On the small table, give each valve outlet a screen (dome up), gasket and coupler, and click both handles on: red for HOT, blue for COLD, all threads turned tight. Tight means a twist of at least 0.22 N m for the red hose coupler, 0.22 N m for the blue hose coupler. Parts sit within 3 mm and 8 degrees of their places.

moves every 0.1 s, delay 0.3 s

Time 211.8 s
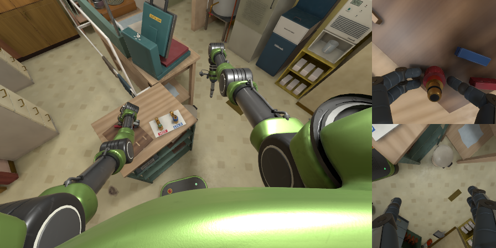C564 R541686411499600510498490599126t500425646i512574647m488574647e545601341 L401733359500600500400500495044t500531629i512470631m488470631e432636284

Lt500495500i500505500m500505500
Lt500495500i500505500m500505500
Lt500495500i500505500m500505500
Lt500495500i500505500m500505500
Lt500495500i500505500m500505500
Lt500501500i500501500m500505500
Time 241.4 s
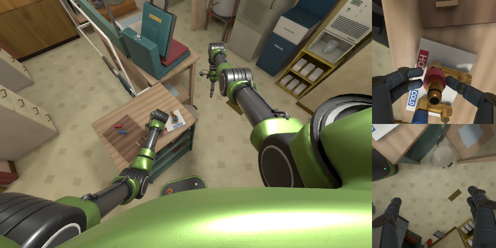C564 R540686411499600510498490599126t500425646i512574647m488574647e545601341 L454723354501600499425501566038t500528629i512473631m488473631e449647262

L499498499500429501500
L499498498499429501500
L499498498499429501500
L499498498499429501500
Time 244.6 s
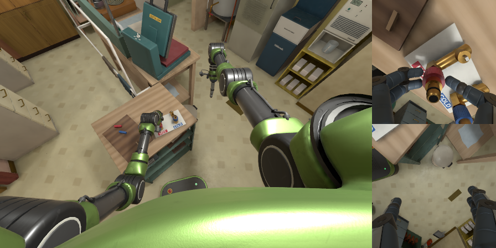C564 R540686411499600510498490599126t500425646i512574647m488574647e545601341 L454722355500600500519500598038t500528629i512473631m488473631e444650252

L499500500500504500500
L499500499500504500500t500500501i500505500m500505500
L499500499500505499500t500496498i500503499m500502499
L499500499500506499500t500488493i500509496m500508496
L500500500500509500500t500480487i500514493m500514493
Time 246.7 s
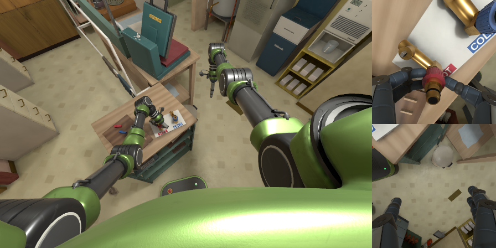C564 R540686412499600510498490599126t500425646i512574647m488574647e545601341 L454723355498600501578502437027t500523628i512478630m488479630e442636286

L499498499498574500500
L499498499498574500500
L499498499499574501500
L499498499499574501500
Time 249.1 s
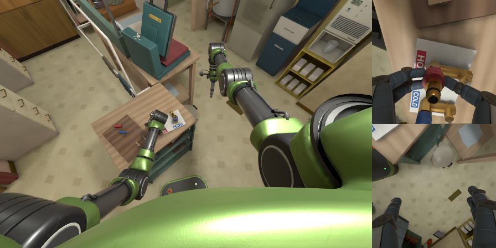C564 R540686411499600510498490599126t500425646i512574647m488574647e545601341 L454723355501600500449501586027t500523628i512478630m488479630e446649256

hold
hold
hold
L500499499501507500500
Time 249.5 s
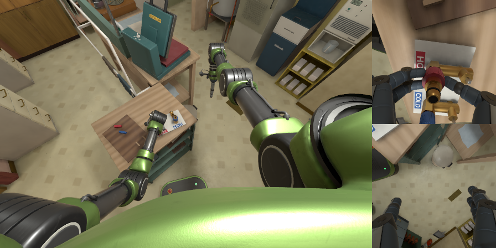C564 R540686411499600510498490599126t500425646i512574647m488574647e545601341 L454723355501600499451501587027t500522628i512478630m488479630e446649256

L500499499501514500500
L500499499501520500500
L500499499501522500500
L499499499501517500500
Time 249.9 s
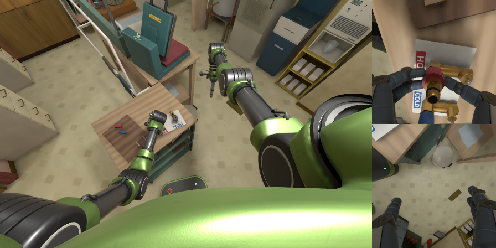C564 R540686411499600510498490599126t500425646i512574647m488574647e545601341 L454723355501600499453501588027t500522628i512478630m488479630e446649256

hold
hold
hold
hold
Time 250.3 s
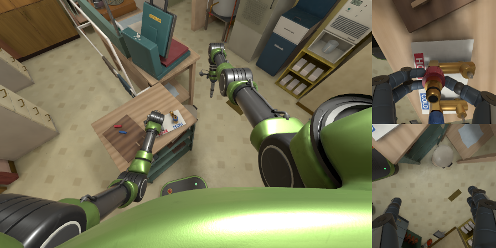C564 R540686411499600510498490599126t500425646i512574647m488574647e545601341 L454723355501600499471501596027t500522628i512478630m488480630e445650254

hold
L499499499500500500500
hold
Lt500482490i500519490m500515491
hold
Lt500489495i500512495m500510495
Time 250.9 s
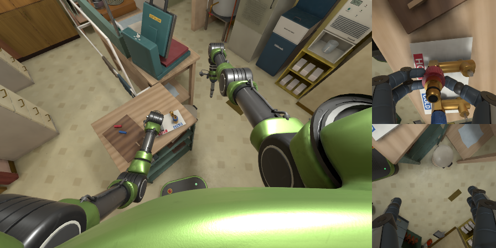C564 R540686411499600510498490599126t500425646i512574647m488574647e545601341 L454723355501600499472501596027t500522628i512477630m488480630e445650255

Lt500498499i500502499m500502499
L499499498501500501500t500501500i500499500m500499500
L499499498501498501500t500503500i500498500m500497500
L499499498501497500500t500504500i500496500m500496500
L499500498500496500500t500504500i500496500m500496500
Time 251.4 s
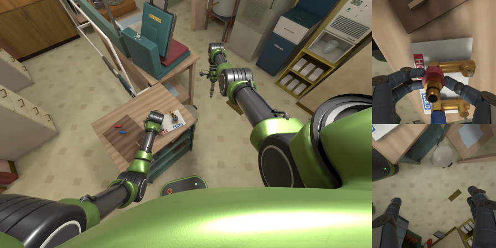C564 R540686411499600510498490599126t500425646i512574647m488574647e545601341 L454723355501600499472501596029t500523628i512477631m488479630e445650254

L500500499500496500500
L500500499500496500500m500496500
L500499499500495500500t500501501
L499498499500492500500m500498500
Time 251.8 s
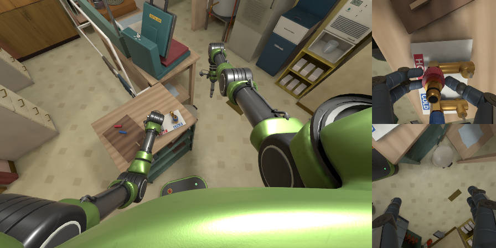C564 R540686411499600510498490599126t500425646i512574647m488574647e545601341 L454723355501600499468501595037t500528628i512473631m488475630e446650254

L499498499500485500500t500501501
L499498498500474500500
L499498498500463500500
L498498498500452500500
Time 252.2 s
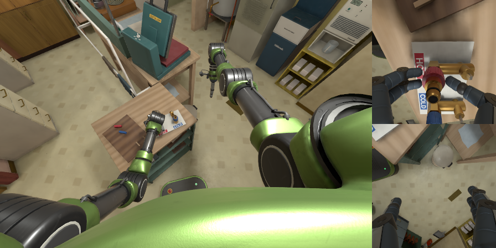C564 R540686411499600510498490599126t500425646i512574647m488574647e545601341 L454723355501600499461501592040t500529629i512472631m488472631e446649255

L498498499500444501500
L499498500500439501500
L499498500500437501500
L499498500500436501500
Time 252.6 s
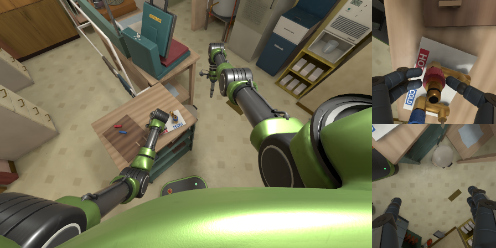C564 R540686411499600510498490599126t500425646i512574647m488574647e545601341 L454723355502600499424502564040t500529629i512472631m488472631e448648261

L499498499500439501500
L499498499500446501500
L498498498500458501500
L498498498500474501500
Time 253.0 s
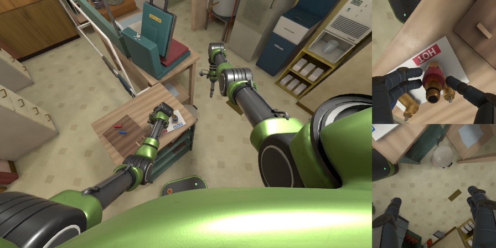C564 R540686411499600510498490599126t500425646i512574647m488574647e545601341 L454723355502600501400502501040t500529629i512472631m488472631e452642273

hold
hold
hold
hold
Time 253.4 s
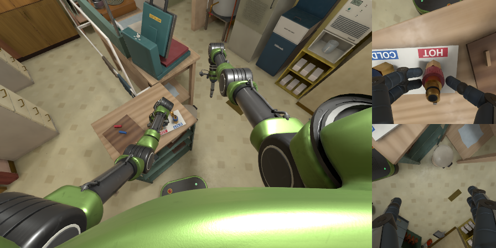C564 R540686411499600510498490599126t500425646i512574647m488574647e545601341 L453723354500600501406500465040t500529629i512472631m488472631e452639279

hold
Lt500504504i500496504m500496504
Lt500517513i500484513m500484513
Lt500534517i500467517m500467517
Lt500538512i500464512m500464512
Lt500527505i500470504m500470504
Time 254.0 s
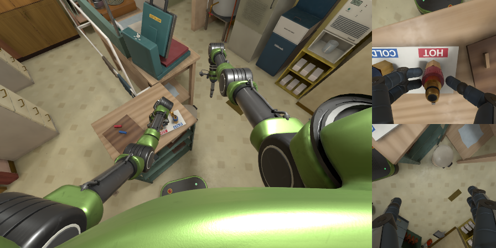C564 R540686411499600510498490599126t500425646i512574647m488574647e545601341 L453723355500600501407500464044t500531631i512470633m488470633e452639280

Lt500516499i500483499m500483499
Lt500507499m500492499
hold
Lt500499500i500503500m500503500
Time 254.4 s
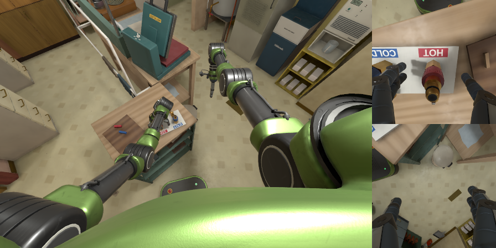C564 R540686411499600510498490599126t500425646i512574647m488574647e545601341 L453723355500600501407500464122t500570646i512431647m488431647e452639280

L500495499t500488500i500512500m500512500
L500489499i500512500m500512500
L499478498t500489500i500511500m500511500
L497467498t500489500i500511500m500511500
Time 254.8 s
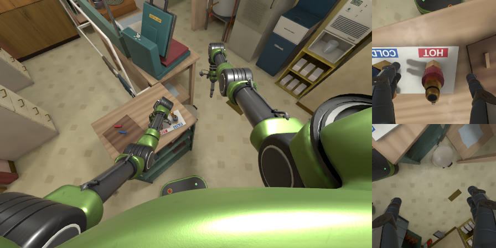C564 R540686411499600510498490599126t500425646i512574647m488574647e545601341 L453722355500600501407500464124t500571646i512430647m488430647e452639280

L491462497501498500500t500489500i500512500m500512500
L483461496502495501500t500489500i500511500m500512500
L471469494504489502500t500490500i500511500m500512500
L461478493505484504500t500489500i500512500m500512500
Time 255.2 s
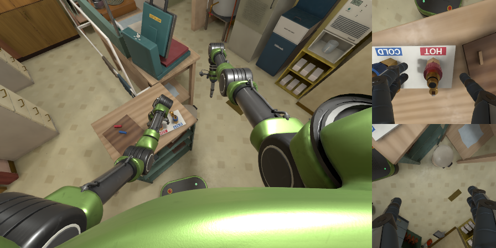C564 R540686411499600510498490599126t500425646i512574647m488574647e545601341 L453714355500600501407500464094t500556646i512445647m488445647e451640277

L453489492507480504500t500489500i500512500m500512500
L449497491507478504500t500489500i500512500m500512500
L448503491507476503500t500489500i500512500m500512500
L449507491507475503500t500488500i500512500m500512500
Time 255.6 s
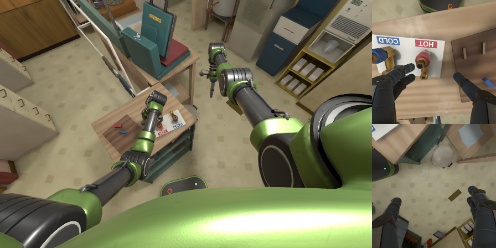C564 R540686411499600510498490599126t500425646i512574647m488574647e545601341 L442706353496600506413500451068t500544646i512459647m488459647e448643273

L450510492506475502500t500488500i500512500m500512500
L450512492506475501500t500487500i500512500m500512500
L450513492505475500500t500496499i500503499m500503499
L450513492504475499500t500486495i500511497m500510497
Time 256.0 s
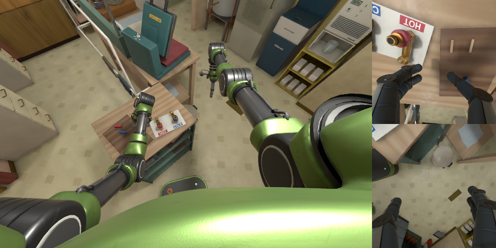C564 R541686411499600510498490599126t500425646i512574647m488574647e545601341 L426708351491599512429502430042t500531646i512472647m488472647e443644270

L449514492503474498500t500497499i500501499m500501499
L448514492502474497500t500486496i500510498m500510498
L447516492501475497500t500503502i500498501m500498501
L447518492499476497500t500496499i500504499m500504499
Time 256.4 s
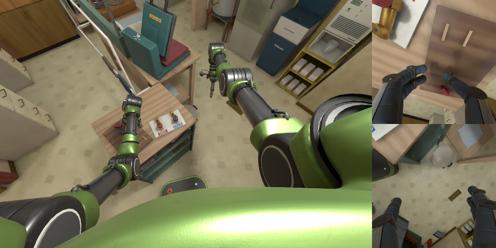C564 R540686411499600510498490599126t500425646i512574647m488574647e545601341 L410712349488598514451506413020t500518643i512481645m488481645e437644271

L453518493499480497500t500505503i500497502m500497502
L463518494499485497500
L476515495499491498500
L487512497
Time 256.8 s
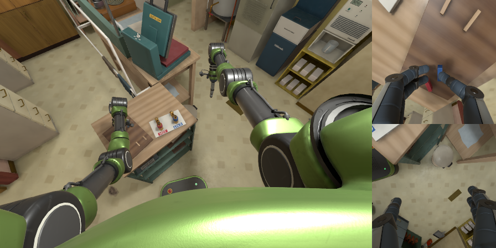C564 R541686411499600510498490599126t500425646i512574647m488574647e545601341 L394718347489599511476508403016t500516644i512483645m488483645e428639278

L495509498500498500500t500501500
L498506499
L500503498
hold
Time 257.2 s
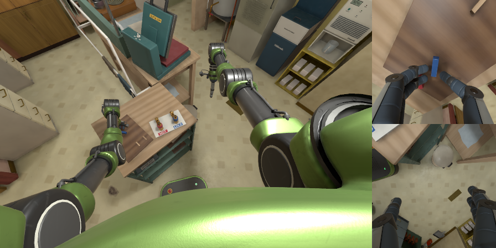C564 R541686411499600510498490599126t500425646i512574647m488574647e545601341 L388723346490599509484507402022t500520646i512481647m488481647e424636282

hold
L500503499500501500500
L500507499500502500500
L500511499
L500513499499503501500
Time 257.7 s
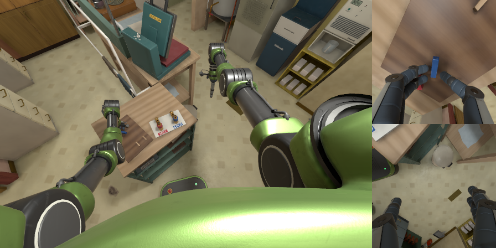C564 R541686411499600510498490599126t500425646i512574647m488574647e545601341 L387724346489599509484508402023t500520646i512481647m488481647e424635282

L500511499
L501509499
L501505499
L501503498
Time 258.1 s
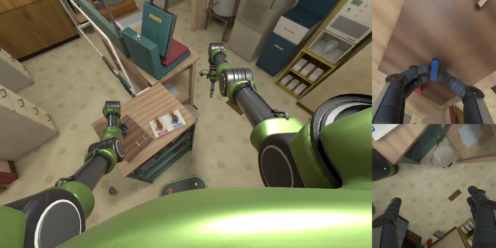C564 R541686411499600510498490599126t500425646i512574647m488574647e545601341 L387727347489599509482507402023t500520646i512481647m488481647e423633285

hold
hold
hold
Lt500495500i500505500m500505500
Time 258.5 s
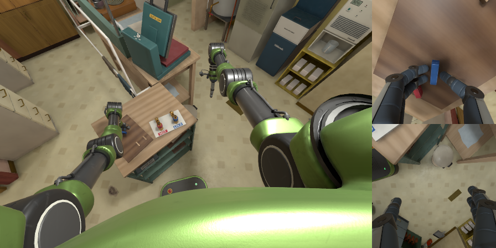C564 R541686411499600510498490599126t500425646i512574647m488574647e545601341 L387730347489599508481506402023t500520646i512481647m488481647e423632287

Li500506500
Lt500494500m500506500
Lt500494500i500506500m500506500
Lt500494500i500506500m500506500
Lt500493497i500506498m500505498
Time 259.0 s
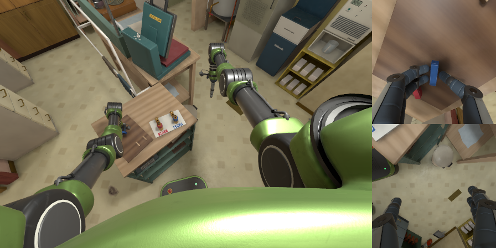C564 R541686411499600510498490599126t500425646i512574647m488574647e545601341 L387730347489599509481506402015t500516646i512485647m488485647e423632287

Lt500479489i500516492m500516492
Lt500467478i500526485m500526485
Lt500465475i500530483m500530483
Lt500466477
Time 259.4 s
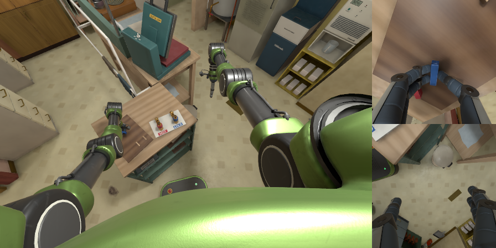C564 R541686411499600510498490599126t500425646i512574647m488574647e545601341 L387730347489599509481506402010t500514646i512487648m488487647e423632287

Li500531483m500531483
Lt500468479
hold
hold
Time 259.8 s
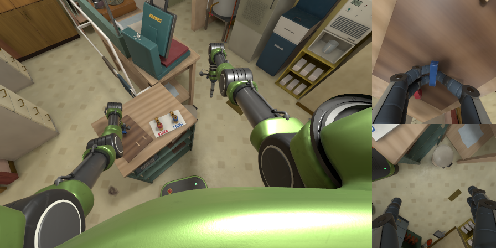C564 R541686411499600510498490599126t500425646i512574647m488574647e545601341 L387730347489599509481506402007t500511644i512487647m488487647e423632287

hold
L500494499
L502488499
L508482502500504500500
L516480504499509499500
L524480508498516499500
L529483510497520499500
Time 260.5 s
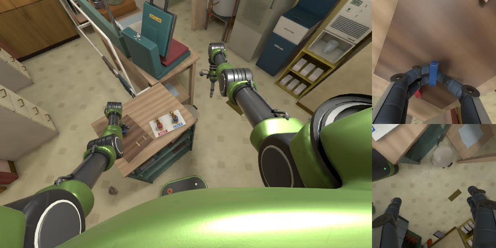C564 R541686411499600510498490599126t500425646i512574647m488574647e545601341 L388728347489599508481506402007t500511644i512487647m488487647e424634285

L531486512497523499500
L532490512497524499500
L531491512497525499500
L530492512497525499500
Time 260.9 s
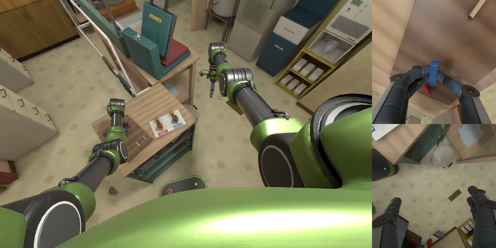C564 R541686411499600510498490599126t500425646i512574647m488574647e545601341 L395722350491599508465505407007t500511644i512487647m488487647e429636283

L529493512497525499500
L529494511498525499500
L528494511498525499500
L528494510498525498500
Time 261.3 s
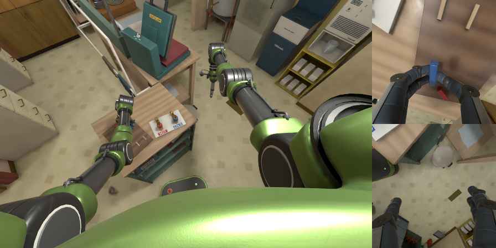C564 R541686411499600510498490599126t500425646i512574647m488574647e545601341 L405720354494600506441502419007t500511644i512487647m488487647e433637283

L527495510498525498500t500469480i500531482m500531482
L527495510498525498500
L526495510499525498500
L526495510499525498500
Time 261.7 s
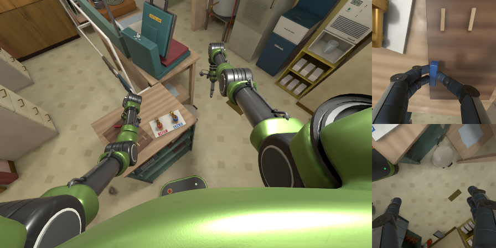C564 R541686411499600510498490599126t500425646i512574647m488574647e545601341 L414718358497600505421501439007t500511644i512487647m488487647e438637283

L526495510499525498500
L526495510499525498500
L526495510500525498500
L526495510500525498500
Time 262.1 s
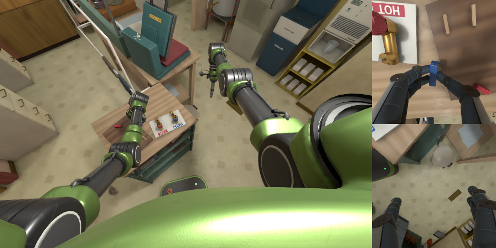C564 R541686411499600510498490599126t500425646i512574647m488574647e545601341 L422717361501600503407502462007t500511644i512487647m488487646e441638282

L526495510500525498500
L526495510500525498500
L526496510500525497500
L526496510500525497500
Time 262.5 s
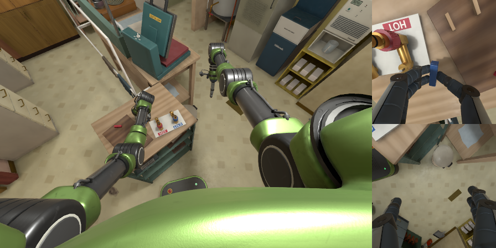C564 R540686411499600510498490599126t500425646i512574647m488574647e545601341 L431716365503600502401504489007t500511644i512487647m488487646e444638281

L526495510501525497500
L526494510501525497500
L526495510501525497500
L526495510501525497500
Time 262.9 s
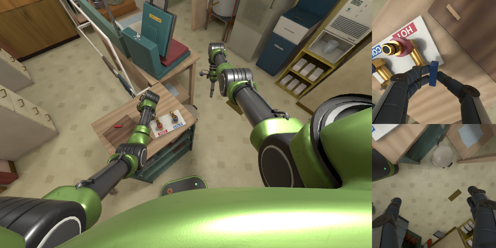C564 R540686411499600510498490599126t500425646i512574647m488574647e545601341 L439715368507600500402506517007t500511644i512487647m488487646e446639281

L527495511502525497500
L528495511502524497500
L528495511502524497500
L529495511502525497500t500469481i500532481
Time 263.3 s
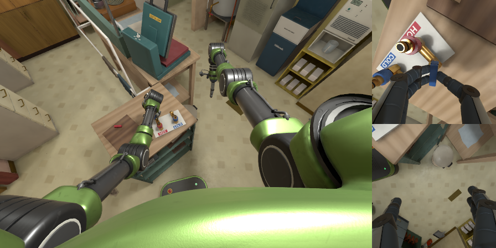C564 R540686411499600510498490599126t500425646i512574647m488574647e545601341 L448713372509600498410509543007t500511644i512487647m488487646e448639280

L529496512502525496500
L530496512502525496500
L532497513503524496500
L533498513503524496500
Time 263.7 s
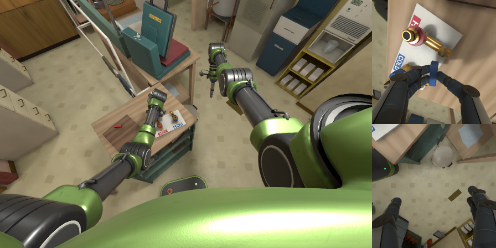C564 R540686411499600510498490599126t500425646i512574647m488574647e545601341 L457712376512599497425511566007t500511644i512487646m488487646e450638282

L531501512503521497500
L526504510502517497500
L518507506
L510507503
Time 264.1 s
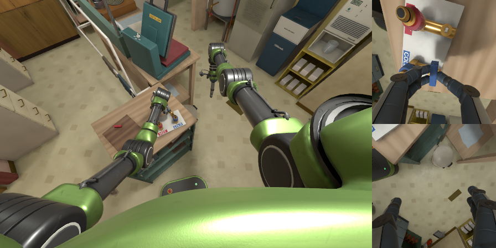C564 R540686411499600510498490599126t500425646i512574647m488574647e545601341 L467711380515599496446512583007t500511644i512487646m488487646e453635285

L503506500501502499500
L500504499
L499502499
L499501498500500500500t500469482m500532481
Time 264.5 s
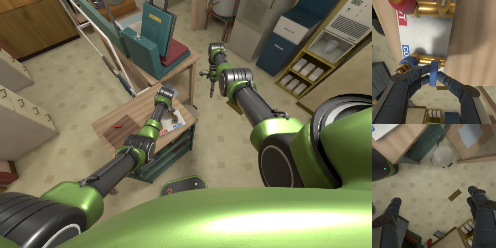C564 R540686411499600510498490599126t500425646i512574647m488574647e545601341 L473714382516599495456512589007t500511644i512487646m488487646e454633288

hold
hold
hold
L499500499
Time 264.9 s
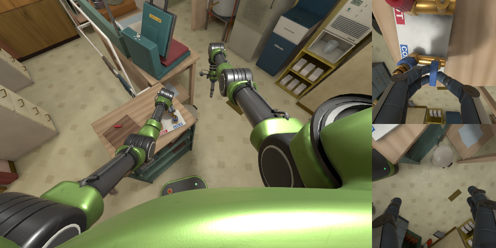C564 R540686411499600510498490599126t500425646i512574647m488574647e545601341 L473715383516599495457511589007t500512644i512488646m488488646e454633288

L498502499498500499500
L498503499
L498504499
L499505498
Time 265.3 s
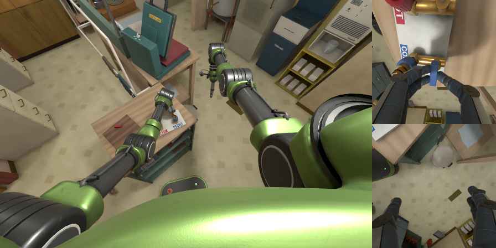C564 R540686411499600510498490599126t500425646i512574647m488574647e545601341 L473715383516599495457512589007t500512644i512488646m488488646e454632288

L499505498
L499505498
L499505498
L499505498
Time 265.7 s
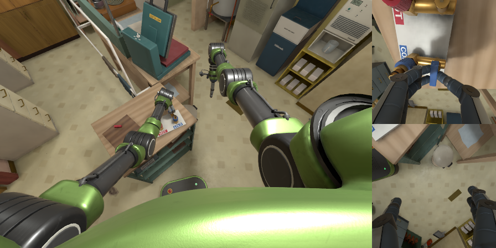C564 R540686411499600510498490599126t500425646i512574647m488574647e545601341 L473717383517598493457514589007t500512644i512488646m488488646e454631290

L499505498
L499504498
hold
hold
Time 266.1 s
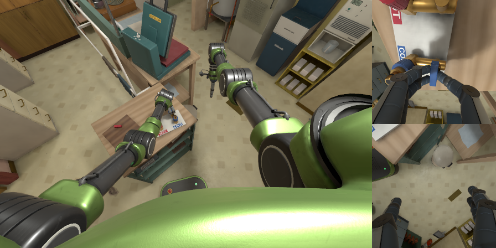C564 R540686411499600510498490599126t500425646i512574647m488574647e545601341 L473719383517598493457514589007t500512644i512488646m488488646e454630291

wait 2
L499503498
L499506498
L499508498
L499510498
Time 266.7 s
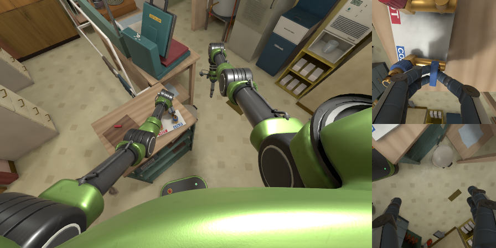C564 R540686411499600510498490599126t500425646i512574647m488574647e545601341 L473720383517598494457513589007t500512644i512488646m488488646e455630292

L499513498
L499514497t500466477i500529484m500529484
L499514497
hold
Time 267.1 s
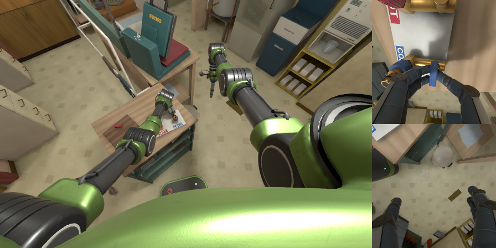C564 R540686412499599510498490599126t500425646i512574647m488574647e545601342 L473720385517598494457513589007t500511644i512487646m488487646e455628295

L500513496t500469479m500531484
hold
hold
hold
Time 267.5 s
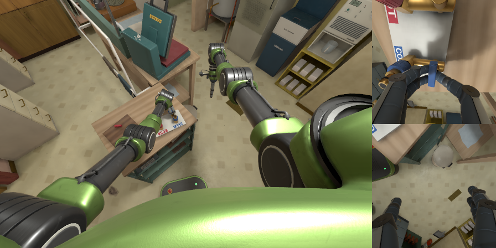C564 R540686412499599510498490599126t500425646i512574647m488574647e545600343 L473721386517598494457513589007t500509642i512485646m488485646e455626297

L500508496
L500503496
L500498496
L500495496
L501494496
